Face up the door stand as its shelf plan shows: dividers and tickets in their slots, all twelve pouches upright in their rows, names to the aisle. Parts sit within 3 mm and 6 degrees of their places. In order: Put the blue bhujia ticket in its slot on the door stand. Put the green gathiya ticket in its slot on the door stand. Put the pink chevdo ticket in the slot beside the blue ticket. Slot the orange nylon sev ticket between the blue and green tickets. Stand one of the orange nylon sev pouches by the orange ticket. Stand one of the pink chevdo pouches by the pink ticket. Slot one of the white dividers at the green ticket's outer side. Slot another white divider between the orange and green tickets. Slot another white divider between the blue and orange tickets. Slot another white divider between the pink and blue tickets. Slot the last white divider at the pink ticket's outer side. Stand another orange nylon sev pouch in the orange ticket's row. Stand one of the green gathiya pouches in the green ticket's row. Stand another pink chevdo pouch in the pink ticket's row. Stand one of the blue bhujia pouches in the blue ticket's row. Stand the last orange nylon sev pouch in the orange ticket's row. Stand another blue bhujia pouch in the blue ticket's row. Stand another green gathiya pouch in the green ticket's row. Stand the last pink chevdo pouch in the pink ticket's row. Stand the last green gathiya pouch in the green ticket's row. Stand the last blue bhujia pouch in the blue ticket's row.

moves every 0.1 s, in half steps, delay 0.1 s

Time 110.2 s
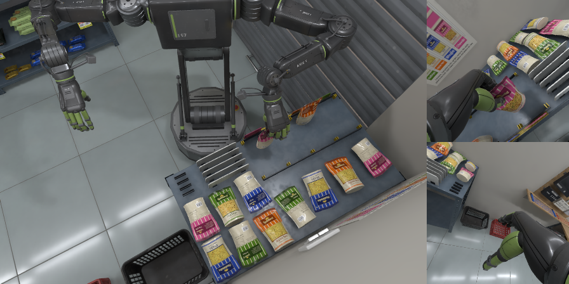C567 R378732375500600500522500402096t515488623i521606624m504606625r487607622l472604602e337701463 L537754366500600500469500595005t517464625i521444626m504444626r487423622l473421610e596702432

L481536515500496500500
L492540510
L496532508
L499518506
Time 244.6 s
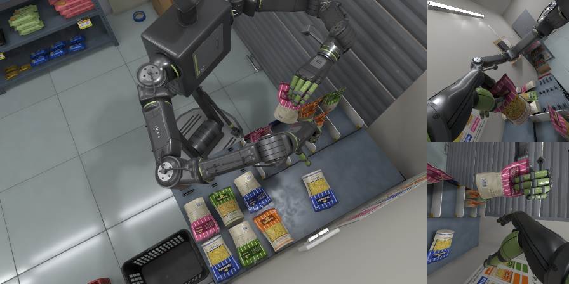C567 R565714334561576480532500595096t515492624i524602625m507602626r490540566l479539559e464707312 L552704372471583453559554560000t518462625i521446625m504447624r487414621l472412609e586706476

R553574478516552526500 L480506478520458491500
R554578477517552525500 L481510477520460493500
R554590477522550524500e558510528 L482522478521460495500
R554602477522550521500e553518531 L481526477521460495500
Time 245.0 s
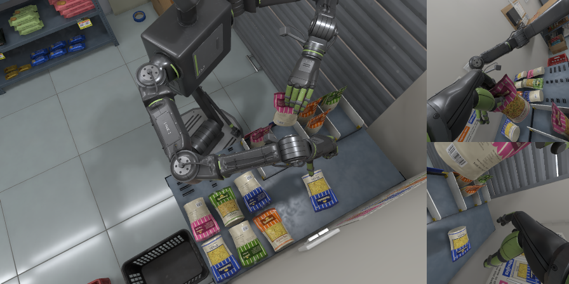C567 R576730328535589471566499576096t515492624i524602625m507602626r490540566l479539559e475707316 L549705367491592461540539583000t518462625i521446625m504447624r487414621l472412609e585690475

R548610478521548517500 L480534475523458498500
R541616481521542512500 L480542475523456501500
R528610488517532510500 L479556473524452503500
R517596493512522506500 L479572470525450504500
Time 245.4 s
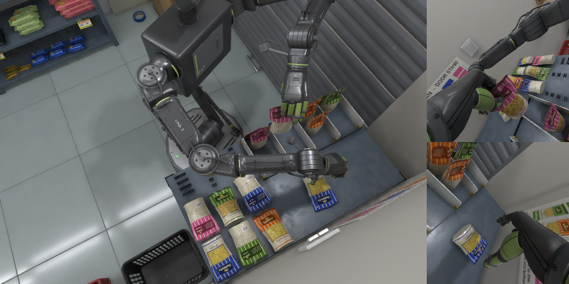C567 R586753323513597479588499548096t515492624i524602625m507602626r490540566l479539559e486713323 L545713362502597477512523597000t518462625i521446625m504447624r487414621l472412609e581677465

R506574498504512502500 L481592469525450507500e472492415
R501552502 L483608473521454510500e475512415
R500526503500500500500 L487608482515466507500e485530433
L491598491508478504500e494540453
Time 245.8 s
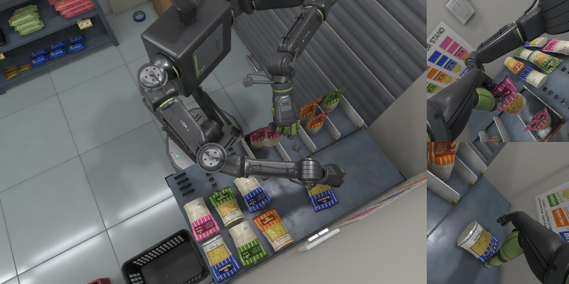C567 R589769322507598483592500538096t515492624i524602625m507602626r490540566l479539559e489720327 L542733356502600496476504597000t518462625i521446625m504447624r487414621l472412609e575676448

L494586499504488502500e499540471
R498500504 L495572503
L494562509
L494560512
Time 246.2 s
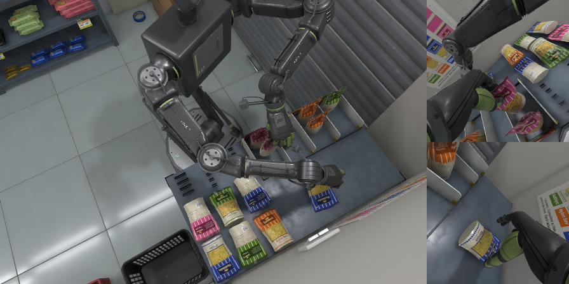C567 R589770322507598483592500539096t515492624i524602625m507602626r490540566l479539559e490721328 L541751355500600500466499594000t518462625i521446625m504447624r487414621l472412609e575684440

L496550508
L496538505
L498520504
hold
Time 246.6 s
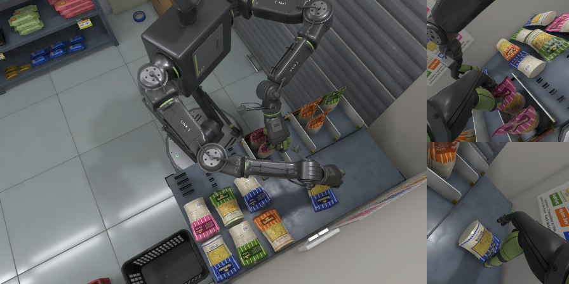C567 R589770322507598483592500539096t515492624i524602625m507602626r490540566l479539559e489721328 L540762356500600500466500594000t518462625i521446625m504447624r487414621l472412609e576691439

hold
hold
hold
hold
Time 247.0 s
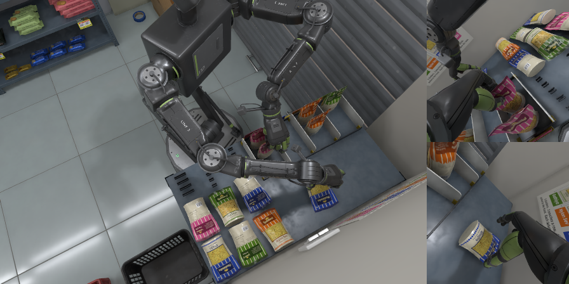C567 R589770322507598483592500539096t515492624i524602625m507602626r490540566l479539559e489721328 L540763357500600500466500594000t518462625i521446625m504447624r487414621l472412609e576692439

R498512504 L500502503498506501500
R496528505 L500506503500512503500
R496542505 L500510503500514503500e507504510
R496548505500498500500 L500510503497514502500e505502511
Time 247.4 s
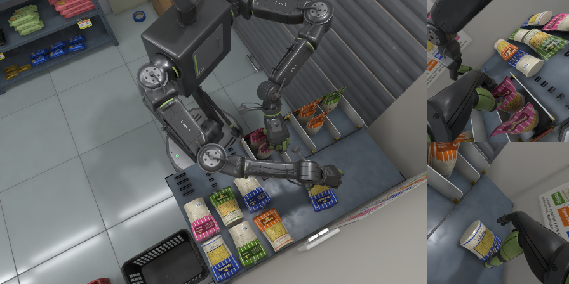C567 R588773322507598483592500539096t515492624i524602625m507602626r490540566l479539559e489722328 L540764357499600500470500596000t518462625i521446625m504447624r487414621l472412609e577692440

R496548505e504520509 L498512501497510502500
R497550502 L497516502
R500534500 L498508501
R498530504
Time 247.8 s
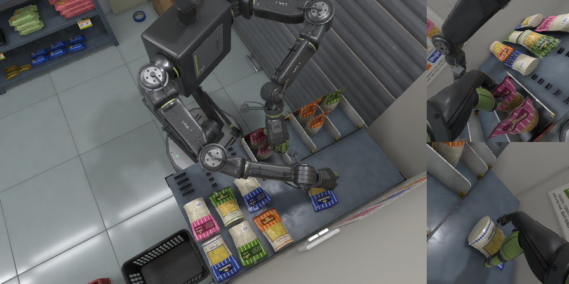C567 R588783323507598483592500540096t515492624i524602625m507602626r490540566l479539559e490727330 L540767357497600499477501597000t518462625i521446625m504447624r487414621l472412609e577693441

R498514501
hold
hold
R498500504
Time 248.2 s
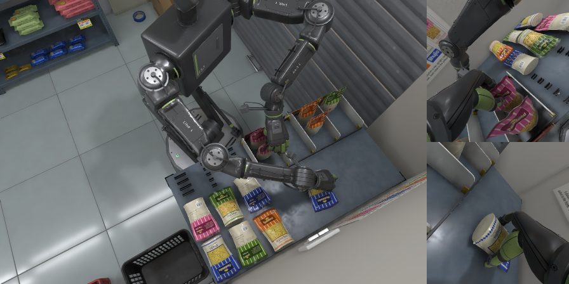C567 R588788322507598483592500539096t515492624i524602625m507602626r490540566l479539559e490729331 L540767357497600499477501597000t518462625i521446625m504447624r487414621l472412609e577694441

hold
hold
hold
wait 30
Rt500503501i500497500m500497500 Lt497504500i500494500m500493501r500510501l499512502
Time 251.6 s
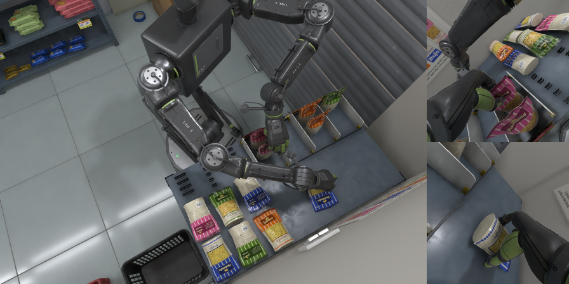C567 R588788323507598483592500539096t515492624i524602625m507602626r490540566l479539559e490729331 L540767357497600499477501597000t518462625i521446625m504447624r487414621l472412609e577694441

Rt500513500i500488500m500489499 Lt497518500i500480500m500481501r500512500l500514500
Ri500488500m500489500 Lt497527499i500478499m500476501r500506500l500503500
Rt500509500i500490500m500489500 Lt499518499i500483500m500483500l501498499
Rt500503500i500496500m500495500 Lt500506499i500494500m500493500
